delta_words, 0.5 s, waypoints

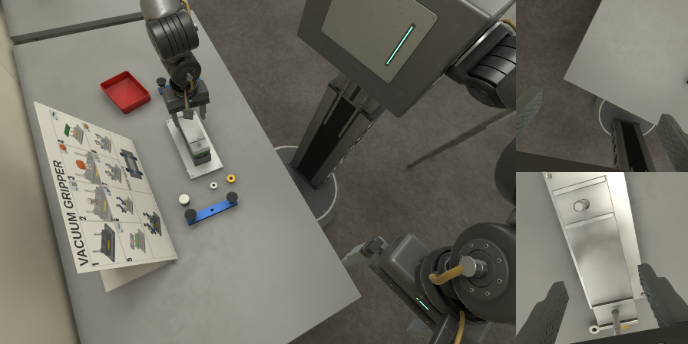R -115 696 503, 0 100 1, -90 1 -43, 68. L 227 406 22, 0 100 0, -68 0 73, 110. Base. Camera 840, 11 89 44, 99 -12 0

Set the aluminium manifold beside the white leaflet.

R right 1 down 41 near 4 tipnear 1 ccw 1 L left 1 away 1 B500500500
